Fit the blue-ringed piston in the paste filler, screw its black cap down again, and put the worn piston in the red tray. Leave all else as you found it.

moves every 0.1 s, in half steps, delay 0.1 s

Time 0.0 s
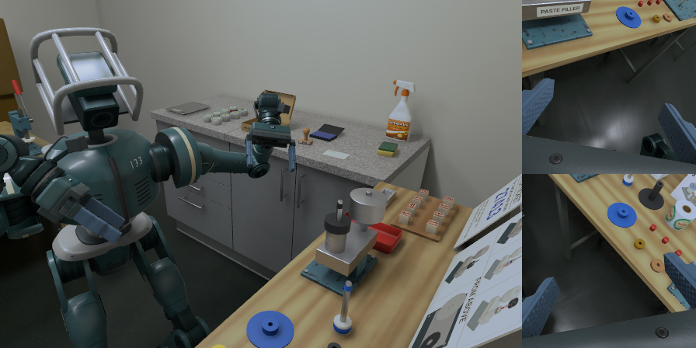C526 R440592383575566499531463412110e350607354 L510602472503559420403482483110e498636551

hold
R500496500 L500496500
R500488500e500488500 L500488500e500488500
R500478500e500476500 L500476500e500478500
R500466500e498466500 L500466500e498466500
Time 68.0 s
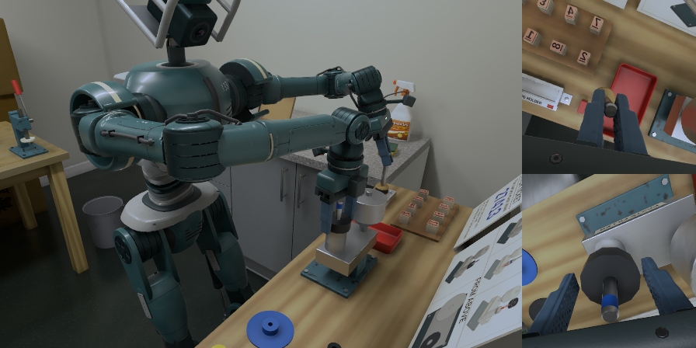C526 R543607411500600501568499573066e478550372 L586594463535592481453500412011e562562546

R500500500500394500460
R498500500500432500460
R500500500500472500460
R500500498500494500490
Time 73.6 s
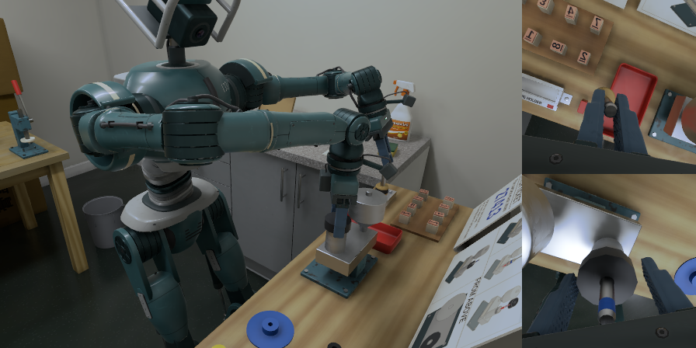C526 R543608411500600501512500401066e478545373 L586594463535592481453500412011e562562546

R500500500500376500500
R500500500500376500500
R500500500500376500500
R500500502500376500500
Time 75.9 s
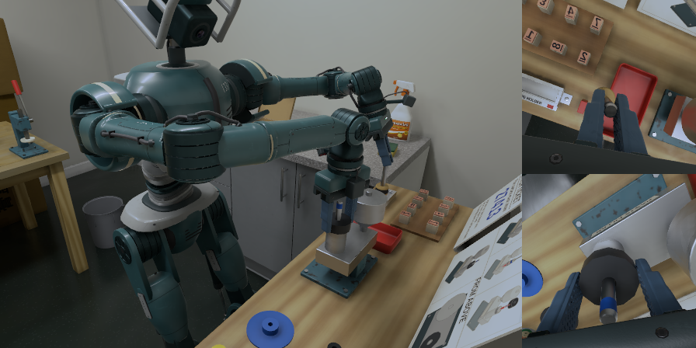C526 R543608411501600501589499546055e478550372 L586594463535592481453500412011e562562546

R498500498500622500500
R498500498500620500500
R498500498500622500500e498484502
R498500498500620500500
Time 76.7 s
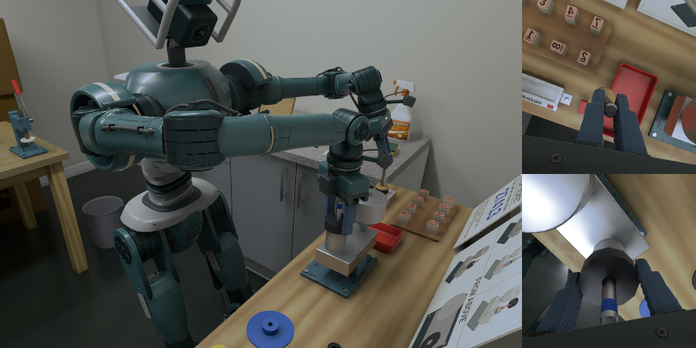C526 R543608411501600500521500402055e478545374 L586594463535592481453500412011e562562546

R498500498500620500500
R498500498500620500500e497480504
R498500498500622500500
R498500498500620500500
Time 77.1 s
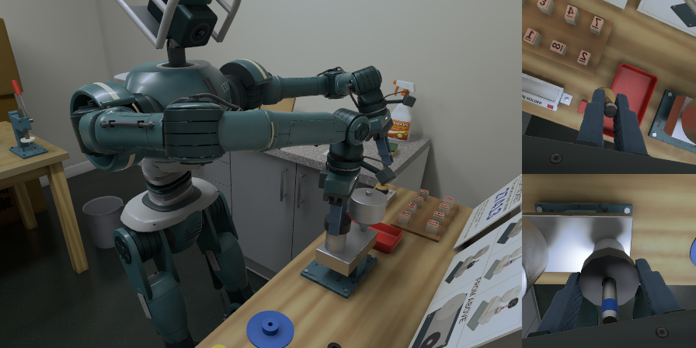C526 R543608411500600500440500420055e478542375 L586594463535592481453500412011e562562546

R498500498500614498500
R498500498500594498500
R498500498500568498500
R498500498500550498500
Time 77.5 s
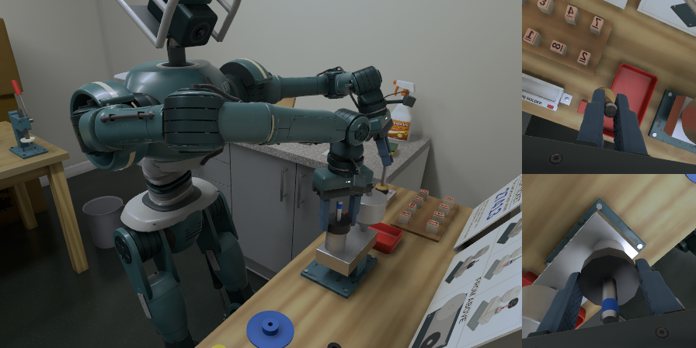C526 R543608411500600500402500480055e478540375 L586594463535592481453500412011e562562546

R498500498500542498500
R498500498500538498500
R498500498500534498500
R499500496500530498500
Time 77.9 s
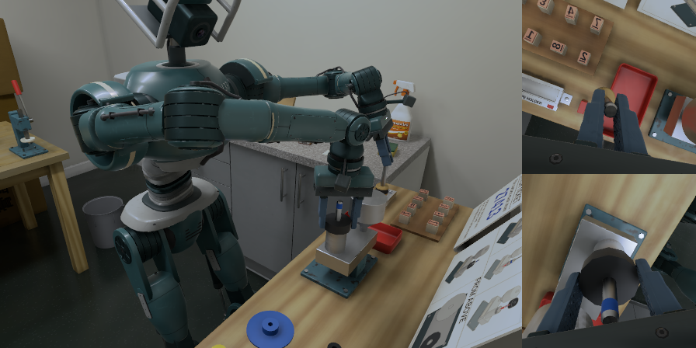C526 R543608411501600501400501506055e478539376 L586594463535592481453500412011e562562546

R497500495500528500500
hold
hold
hold
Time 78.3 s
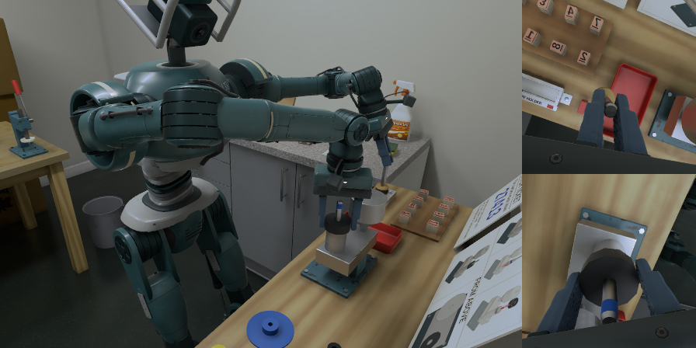C526 R543608411501600501401501517054e478539375 L586594463535592481453500412011e562562546

R500500500500500500500
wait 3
R498500500500506500512 L486496484500510500500
R498500500500510500500 L471494465500524500500
L459502451500536500500
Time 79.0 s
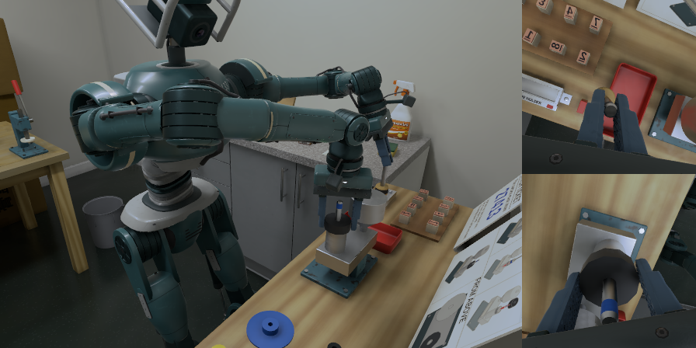C526 R543608411501600500402501518060e478539376 L585594462535592480450500413011e563562545

R500496500 L457516451500544502500
R500478500 L464536460500548502500
R500454500 L474552474500546502500
R500426500 L486552486500536500500
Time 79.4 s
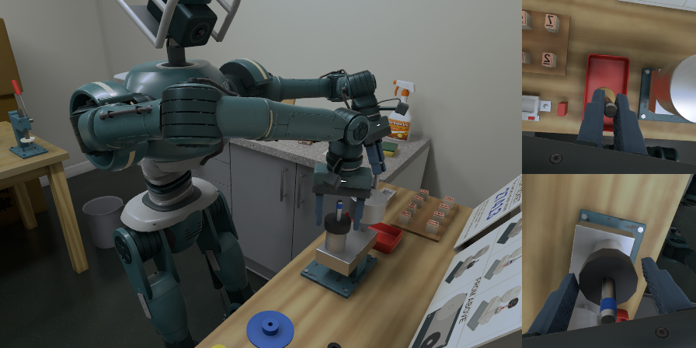C526 R543605411501600500402501521066e477536376 L576599451526592470424500435011e564565541

R500412500500496500500 L493542495500524500500
R492418501496486497500 L498524500500514500500
R484436501495474495503
R478458500493466493500
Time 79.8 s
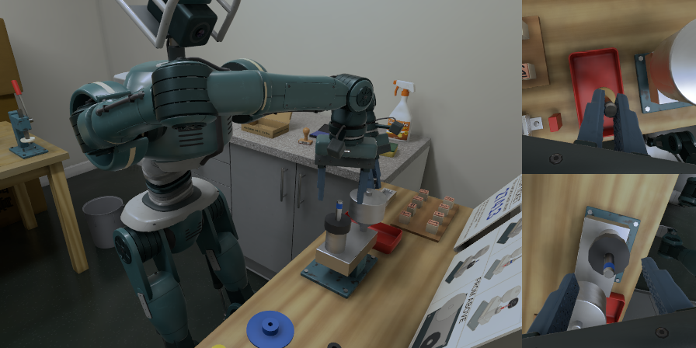C526 R542590411502600500401502517066e475530376 L575606450521592467415500448011e564567542

R476474500491464491500
R473482502490460488500
R471480502490454488503
R471480502490452488500
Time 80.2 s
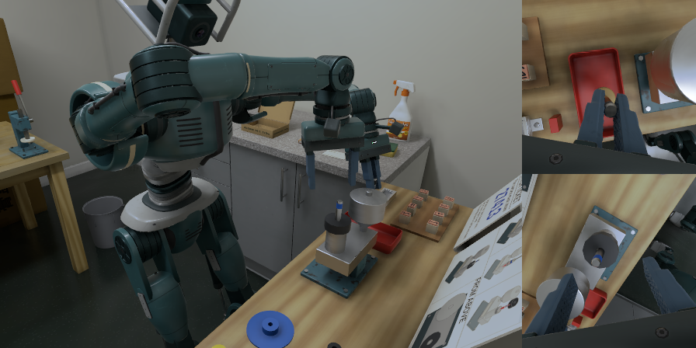C526 R537583411510599495401509490069e469526373 L575606450520592467415500448011e564567542

R469480503490450488500
R469480503490450488500
R469480505490452488503
R469480505488452488500
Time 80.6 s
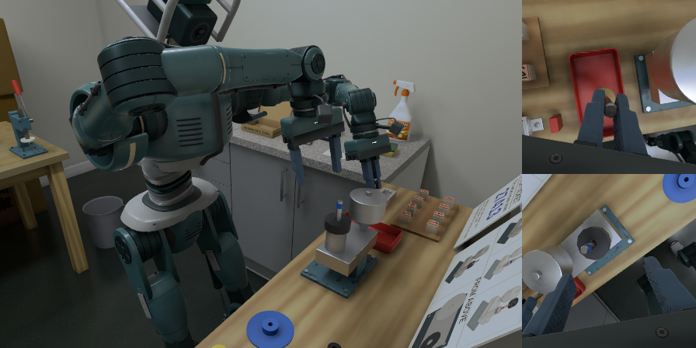C526 R531579412522597492412516455072e461524368 L575606450521592467415500448011e564567542

R471480505490452488500
R471480503490454488500
R473482504491458491500
R479486505493466493500
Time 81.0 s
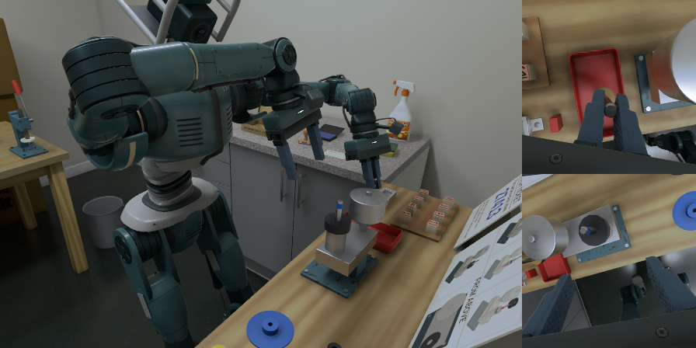C526 R524574413534594494438518424075e451524362 L575606450521592467415500448011e564567542

R485490504495476495503
R492496501496488497500
hold
hold
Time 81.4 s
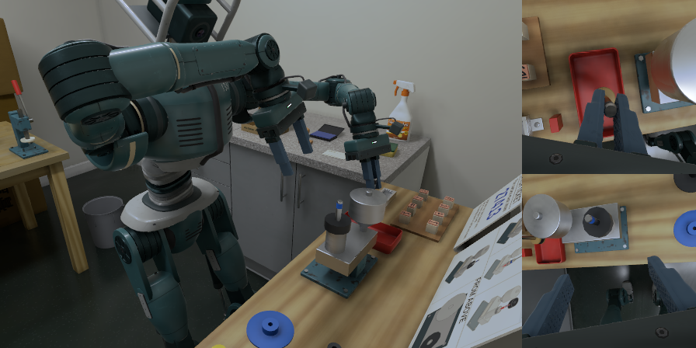C526 R521573413538592496451517415078e449524361 L575606450521592467415500448011e564567542

hold
hold
L500514500
L502530502
L503540505
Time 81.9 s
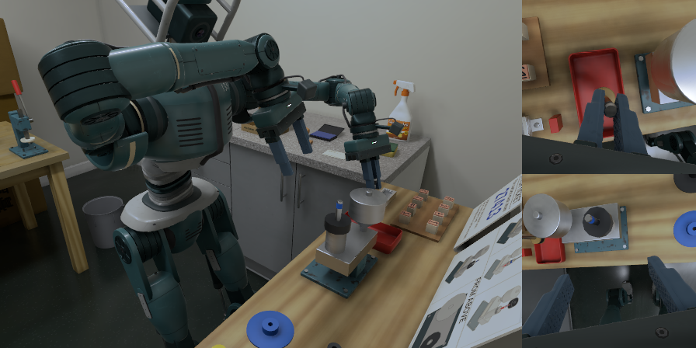C526 R521573413538593496450517415078e449524361 L575608450521592467415500448011e563568543

L506542503
L506538503
L502530502
L502514502
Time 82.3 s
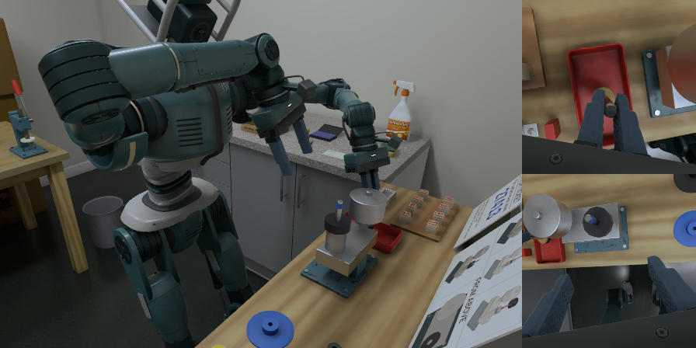C526 R521573413538593496450517415078e449524361 L576616451521592467415500448011e563570544

L500504500
hold
hold
hold
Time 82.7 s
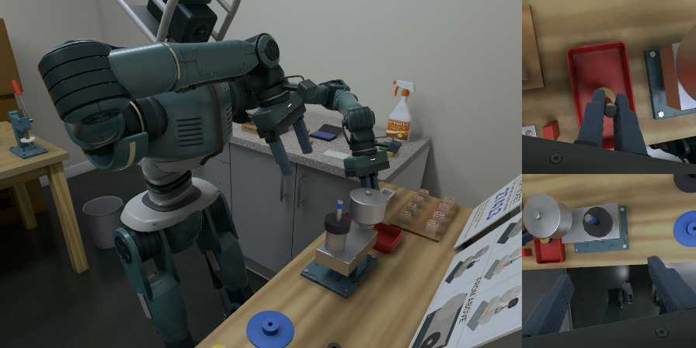C526 R521573413538593496450517415078e449524361 L576618451521592467415500448011e563570544

L500502500
L500508500
L500512500
L500510500
L500510500
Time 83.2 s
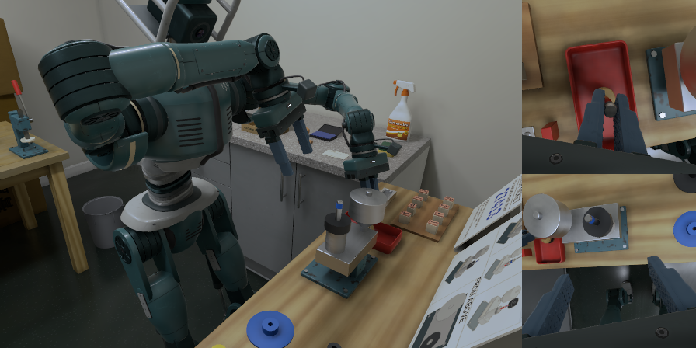C526 R521573413538593496450517415078e449524361 L576619451521592467415501448011e563571544

L498510500
L500500500
hold
hold
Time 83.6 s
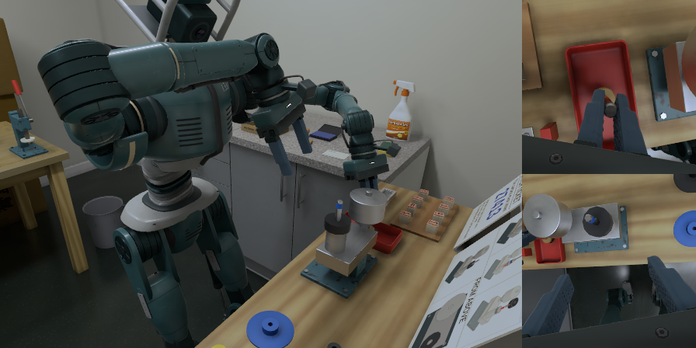C526 R521573413538593496450517415078e449524361 L576620451521592467415501448011e562571544

hold
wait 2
L498500500500500500515
hold
hold
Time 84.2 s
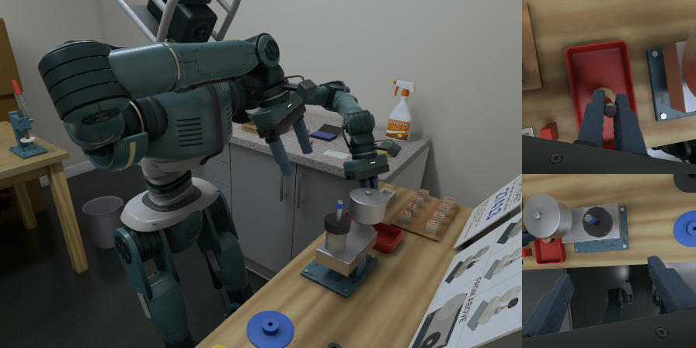C526 R521573413538593496450517415078e449524361 L576620450521592467415500448016e562571544

hold
L500500500500500502506
L499488504
L496470510500500500510
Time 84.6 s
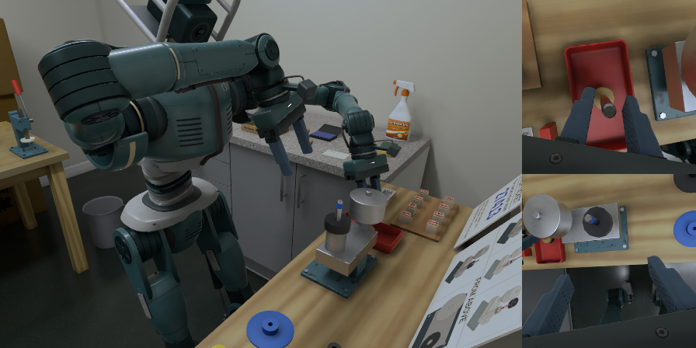C526 R521573413538593496450517415078e449524361 L576620450520592467415500448032e562571544

L492448515
L489428518500500500503
L488416522
L486410524
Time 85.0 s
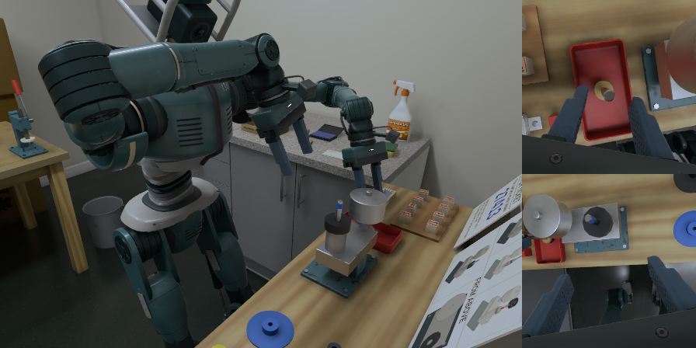C526 R521573413538593496450517415078e449524361 L574608454520592466415500448044e562566547

L486412526
L486420524
L489436518
L494454513
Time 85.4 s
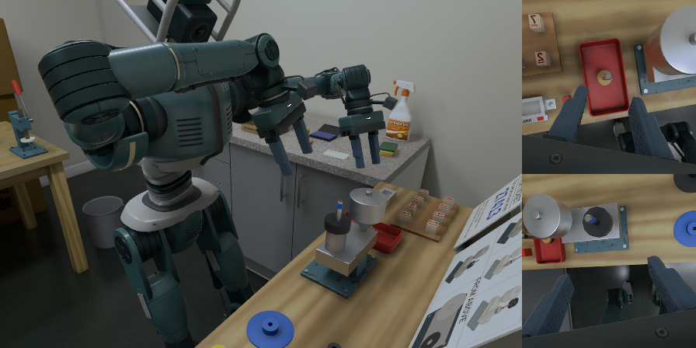C526 R521573413538593496450517415078e449524361 L571590459520592466415500448044e561562549

L497472508
L499490504
hold
hold
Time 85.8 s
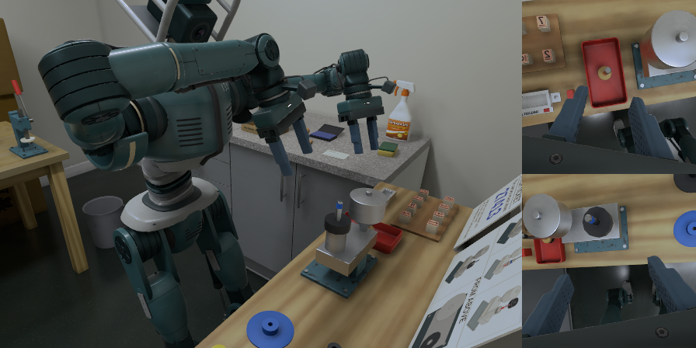C526 R521573413538593496450517415078e449524361 L570585461520592466415499448044e561561549

hold
hold
hold
hold
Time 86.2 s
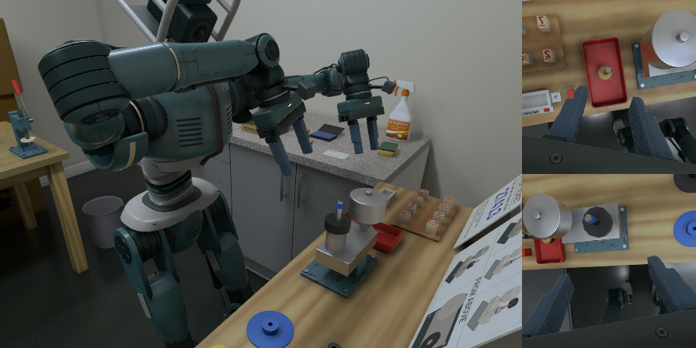C526 R521573413538593496450517415078e449524361 L570585461520592466415499448044e561561550

hold
hold
hold
hold
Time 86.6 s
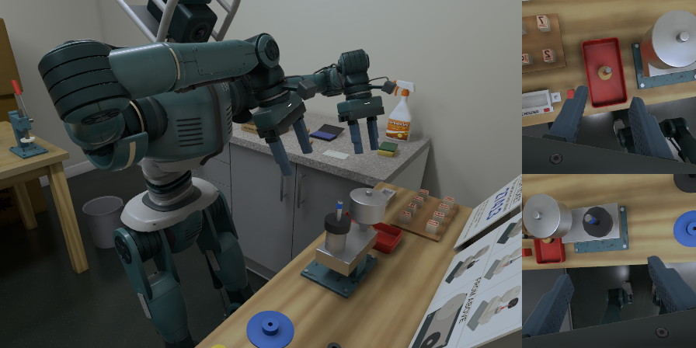C526 R521573413538593496450517415078e449524361 L570585461520592466415499448044e561561550

done
